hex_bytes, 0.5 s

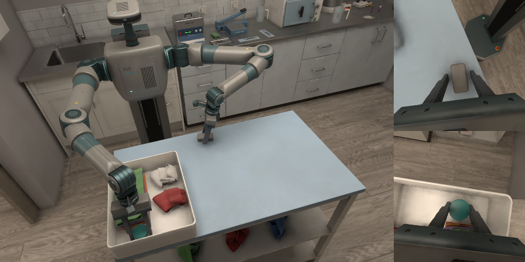R -272 883 444, 7 97 -24, -97 0 -26, 55. L -25 903 978, -24 97 0, 1 0 100, 67. Base. Camera 1761, -5 66 75, 100 7 0

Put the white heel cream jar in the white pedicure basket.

7F47F684680D7E480496B80080080080080080079B800800800
